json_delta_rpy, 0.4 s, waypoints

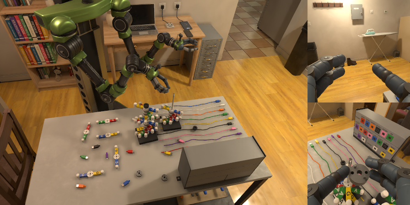R 653 -24 1065, 87 3 -50, 16 -96 22, 27, tips 0 -23 146, 12 19 145, -12 23 147. L 570 437 1100, 81 58 -2, 58 -81 -14, 43, tips 0 31 145, 12 -30 146, -12 -30 146. Base. Camera 1125 -757 1837, -42 56 -72, 78 62 2

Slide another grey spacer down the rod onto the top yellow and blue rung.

{"right": {"position": {"x": 41.5, "y": 20.5, "z": -2.7}, "rotation": {"roll": 0.4, "pitch": 0.0, "yaw": 0.5}, "grip": 0.09, "thumb": {"thumb_x": 0.0, "thumb_y": 3.5, "thumb_z": -0.7}, "index": {"index_x": 0.0, "index_y": 0.3, "index_z": 0.1}, "middle": {"middle_x": 0.0, "middle_y": -5.4, "middle_z": -1.2}}, "left": {"position": {"x": 0.7, "y": 0.5, "z": -0.6}, "grip": 0.35, "thumb": {"thumb_x": 0.0, "thumb_y": 0.3, "thumb_z": 0.0}, "index": {"index_x": 0.0, "index_y": 0.4, "index_z": -0.1}, "middle": {"middle_x": 0.0, "middle_y": 0.7, "middle_z": -0.1}}, "base": {"forward": 0.0, "left": 0.1, "turn_left": 0.0}}
